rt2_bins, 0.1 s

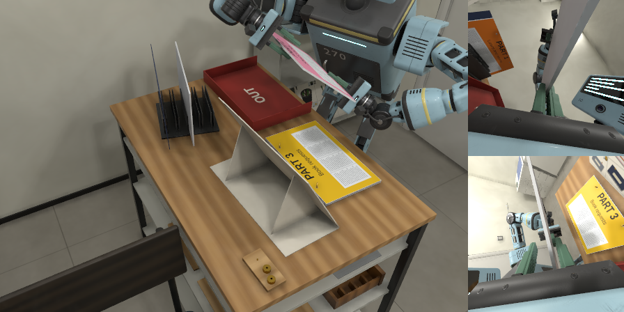R 532 -16 363, -23 83 -51, 52 -34 -79, 36. L 432 76 250, 13 -89 44, -53 31 79, 5. Base. Camera 1614 572 1020, -60 -45 -66, -60 80 0

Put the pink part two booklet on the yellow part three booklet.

0 130 122 132 128 128 128 172 128 130 126 128 128 128 255 128 128 128
